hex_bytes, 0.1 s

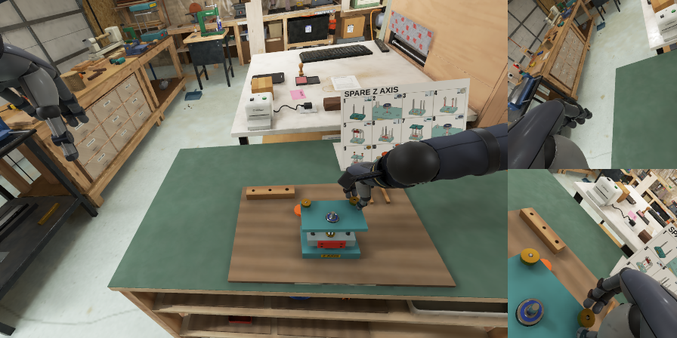R 194 474 404, 1 100 0, -17 0 99, 25, tips 16 26 125, 23 66 126, 6 67 125, -10 43 56, -22 42 51. L -287 149 300, 0 100 0, 44 0 -90, 96, tips 15 12 123, 21 -106 124, 4 -106 125, -13 -107 122, -28 -104 102. Base. Camera 646, -9 64 76, 99 13 0

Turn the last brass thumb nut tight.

7F88037FE8027F45D9AA17FC80D80080080080080080080080080080080080D7F3800800800800800800000800800800800800800800800800800800800800800800800800800
